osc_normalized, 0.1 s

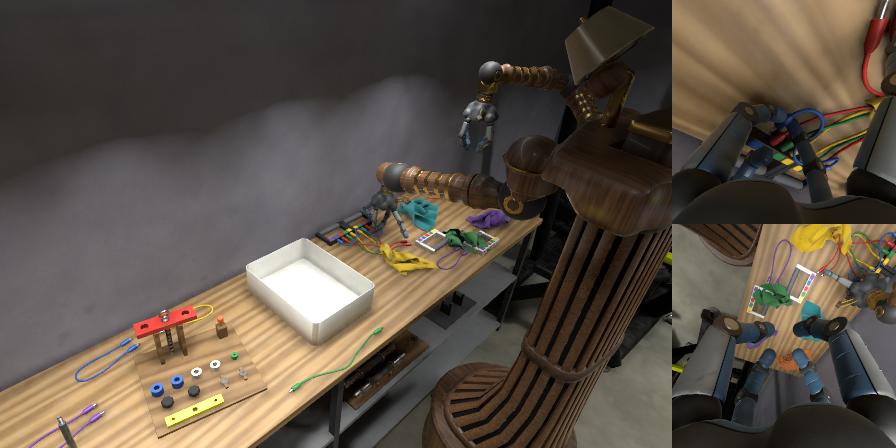R 536 -126 486, 0 0 -100, 98 -20 0, 44, tips 0 -32 178, 31 0 179, 0 31 178, -32 0 179. L 801 81 24, -2 15 -99, -97 -22 -1, 163, tips 0 148 155, 10 2 175, 0 -34 132, -18 0 181. Base. Camera -479 1331 1170, 66 -52 -54, -59 -81 5

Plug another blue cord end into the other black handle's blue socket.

[0.000, 0.000, 0.000, 0.000, 0.000, 0.000, 0.55, 0.000, 0.000, 0.000, 0.000, 0.000, 0.000, 0.000, 0.000, 0.000, 0.000, 0.000, 0.000, 0.006, -0.002, 0.000, 0.030, 0.001, 0.007, -0.66, 0.000, 0.000, 0.000, 0.000, 0.000, 0.000, 0.000, 0.000, 0.000, 0.000, 0.000, 0.000, 0.000, 0.000, 0.000]
